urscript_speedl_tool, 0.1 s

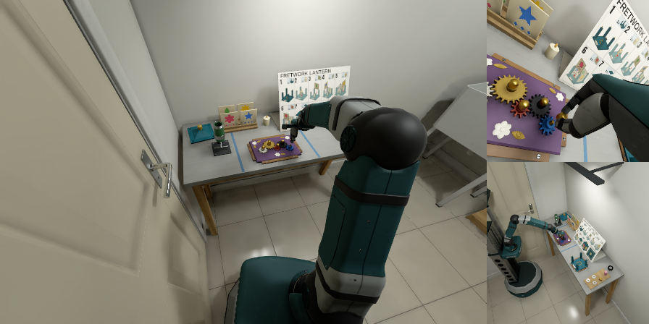R 236 545 622, 0 100 0, 10 0 99, 4, tips 15 33 124, 16 59 125, 7 45 62. Base. Head 8 49. Camera 622, 0 75 66, 100 0 0

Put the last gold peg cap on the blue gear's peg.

speedl(in_tool([-0.002, -0.009, 0.082, 0.00, 0.00, 0.00]), a=5)
rq_move(255)
set_thumb([0.000, 0.000, 0.000])
set_index([0.000, 0.000, 0.000])
set_middle([0.000, 0.000, 0.000])
set_base([0.000, 0.000, 0.00])
set_head([0.00, 0.00])
